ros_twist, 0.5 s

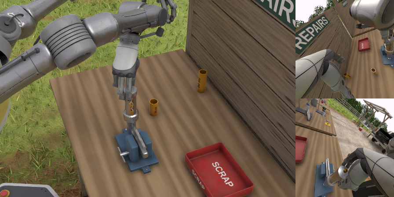R 529 82 238, 0 0 -100, -22 -98 0, 47, tips 13 19 134, 25 82 136, 7 82 135, -11 44 71. L 595 366 350, 0 0 -100, -85 52 0, 104, tips 9 10 133, 26 -112 135, 6 -113 135, -11 -44 71. Base. Camera 639 -883 1036, -4 76 -65, 100 6 0

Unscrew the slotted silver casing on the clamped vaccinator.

right_twist: {linear: {x: 0.001, y: 0.001, z: 0.001}, angular: {x: 0.00, y: 0.01, z: -0.06}}
right_gripper: {position: 0.047}
right_thumb: {thumb_x: 0.000, thumb_y: 0.000, thumb_z: 0.000}
right_index: {index_x: 0.000, index_y: 0.000, index_z: 0.000}
right_middle: {middle_x: 0.000, middle_y: 0.000, middle_z: 0.000}
right_ring: {ring_x: 0.000, ring_y: 0.000, ring_z: 0.000}
left_twist: {linear: {x: 0.000, y: -0.001, z: 0.000}, angular: {x: 0.00, y: 0.00, z: 0.00}}
left_gripper: {position: 0.104}
left_thumb: {thumb_x: 0.000, thumb_y: 0.000, thumb_z: 0.000}
left_index: {index_x: 0.000, index_y: 0.000, index_z: 0.000}
left_middle: {middle_x: 0.000, middle_y: 0.000, middle_z: 0.000}
left_ring: {ring_x: 0.000, ring_y: 0.000, ring_z: 0.000}
cmd_vel: {linear: {x: 0.000, y: 0.000}, angular: {z: 0.000}}
